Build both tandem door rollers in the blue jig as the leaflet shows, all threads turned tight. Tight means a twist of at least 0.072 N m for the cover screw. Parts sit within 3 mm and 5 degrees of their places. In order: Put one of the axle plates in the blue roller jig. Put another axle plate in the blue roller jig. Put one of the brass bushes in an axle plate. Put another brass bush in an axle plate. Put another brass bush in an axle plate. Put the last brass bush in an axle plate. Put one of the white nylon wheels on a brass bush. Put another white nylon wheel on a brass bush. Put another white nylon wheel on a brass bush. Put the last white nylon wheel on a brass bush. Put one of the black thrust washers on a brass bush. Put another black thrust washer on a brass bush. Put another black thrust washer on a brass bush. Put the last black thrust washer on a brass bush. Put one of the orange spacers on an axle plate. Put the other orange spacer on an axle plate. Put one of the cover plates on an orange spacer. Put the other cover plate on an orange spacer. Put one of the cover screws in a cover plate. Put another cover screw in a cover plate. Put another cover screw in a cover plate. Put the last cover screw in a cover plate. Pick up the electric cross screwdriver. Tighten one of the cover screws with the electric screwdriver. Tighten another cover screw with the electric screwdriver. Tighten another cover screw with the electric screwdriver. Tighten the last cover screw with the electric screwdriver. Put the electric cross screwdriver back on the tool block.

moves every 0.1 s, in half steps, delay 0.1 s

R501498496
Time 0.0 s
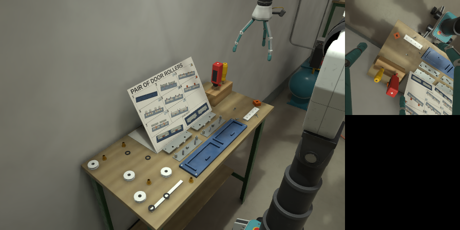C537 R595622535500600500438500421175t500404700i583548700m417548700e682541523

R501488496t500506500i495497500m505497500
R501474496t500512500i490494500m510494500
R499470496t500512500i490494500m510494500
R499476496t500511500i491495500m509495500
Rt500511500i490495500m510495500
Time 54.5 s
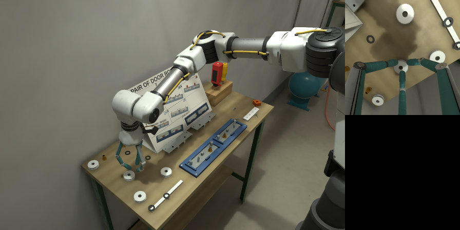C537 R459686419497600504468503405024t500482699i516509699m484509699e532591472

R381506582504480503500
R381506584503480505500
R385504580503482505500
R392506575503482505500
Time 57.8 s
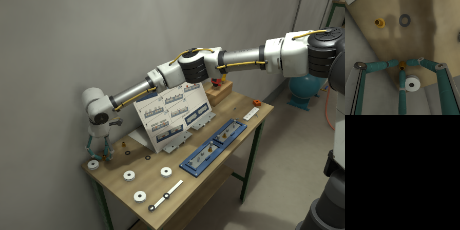C537 R425698443494600506486505401019t500484699i514508699m486508699e518597449

Rt500504500i496497500m504498500
Rt500504500i496497500m504498500
Rt500504500i496498500m504498500
Rt500500501i499500500m501500500
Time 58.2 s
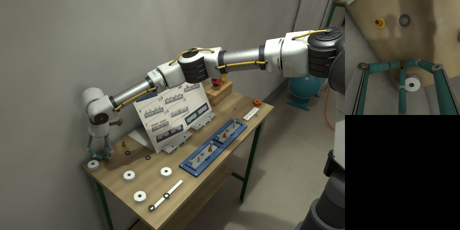C537 R425698443494600506486505401010t500488700i509505700m490506700e518597449

Rt500504498i494497497m506497497
Rt500508496i489494495m511493495
hold
Rt500507498m510494496
hold
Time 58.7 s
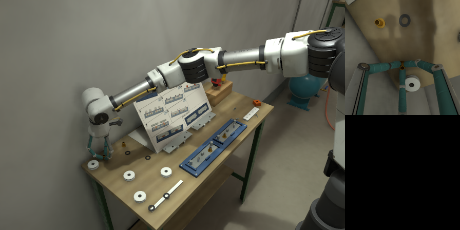C537 R425698443494600506486505401007t500490698i508505699m491505699e518597449

hold
Ri491494496
hold
hold
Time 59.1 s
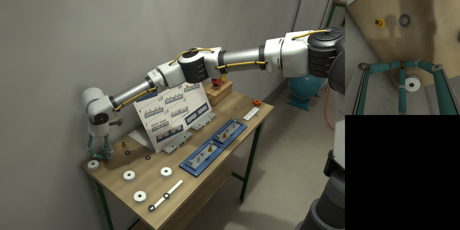C537 R425698443494600506486505401007t500490699i508505699m491505699e518597449

R512476498500502500500
R525458496500504500500
R562452493500514502500
R601460488500524502500
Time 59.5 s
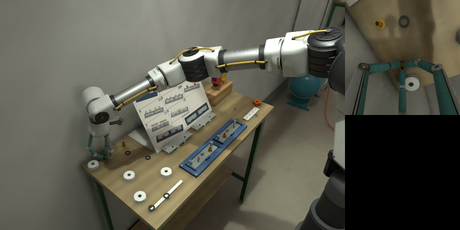C537 R426696443494600506485505401007t500489699i508504699m491505699e519596451

R633470487500532500500e574472620
R650478485498536500500
R656482482498540498500
R658484482498540498500
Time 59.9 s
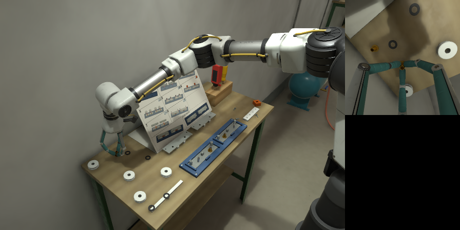C537 R442691441493600507471505404007t500489699i508504699m491505699e530592470

R658484482498540498500
R658484484498540498500
R658484484498540498500
R658484484500540498500
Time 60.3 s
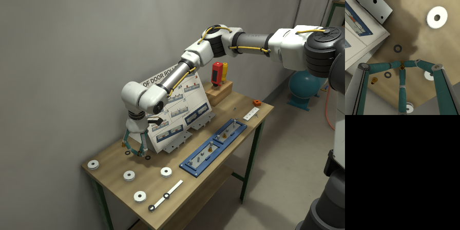C537 R466689439495600508452504413007t500489699i508504699m491505699e542588483

R656484484500540498500
R656484484500540498500
R656484484498540498500
R656484484498538498500
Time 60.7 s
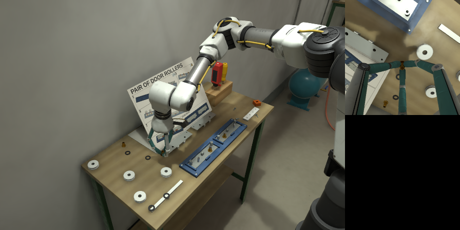C537 R490687437497600509434505425007t500489699i508504699m491505699e554585492

R652484484498538498500
R644486484500536498500
R613498486500528498500
R580512489500520498500
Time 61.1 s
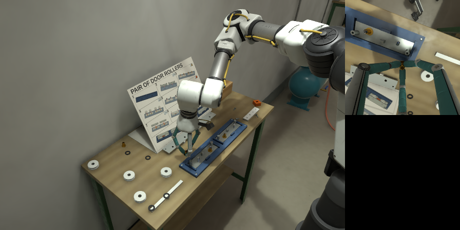C537 R513684435499600509420504440007t500489699i508504699m491505699e564580498

R545514494
hold
hold
R504500499
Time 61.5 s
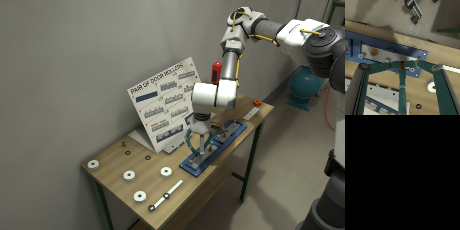C537 R523686433500600509416505447007t500489699i508504699m491505699e567579499

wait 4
R500498498
hold
hold
hold
R502500498
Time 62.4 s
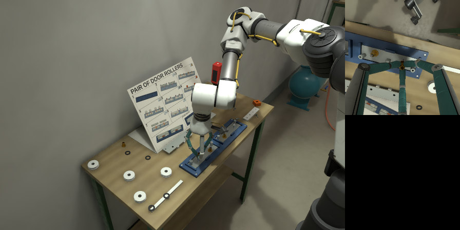C537 R523687433501600509415505447007t500489699i508504699m491505699e567579499

R502502498
R500506498
R500508498
R500510498
R502512498
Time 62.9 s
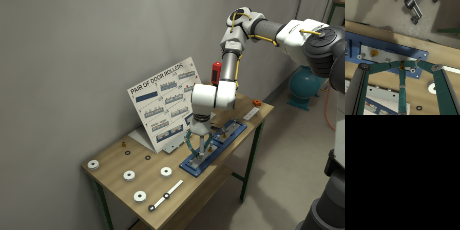C537 R523688433501600509415505447007t500489699i508504699m491505699e566579499

R502512498
R502512498
R502512498
R502512498
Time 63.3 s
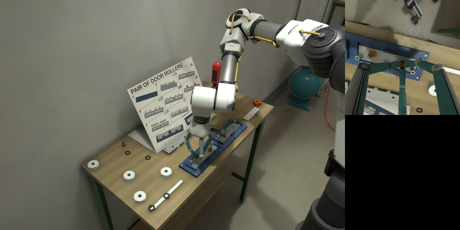C537 R523690433501600509415505447007t500489699i508504699m491505699e566580498

R502512498
R502510498500500502500
R502510498
R502510498
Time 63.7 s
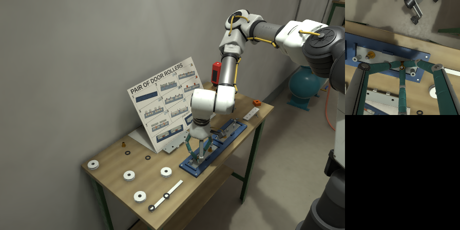C537 R523692433501600509415505447007t500489699i508504699m491505699e565581498

R502512498
hold
hold
hold
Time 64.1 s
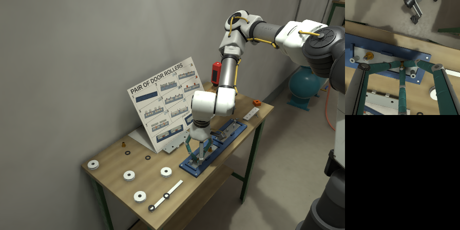C537 R523694433500600509415505447007t500489699i508504699m491505699e565582498

hold
Rt500504499i496497499m505497499
Rt500499500i500500501m501500500
Ri501501500m499501500
Rt500498500i501501500m499501500
Rt500498500i502501499m498501500
Rt500497500i502501500m498501500
Rt500496500i505503500m495503500
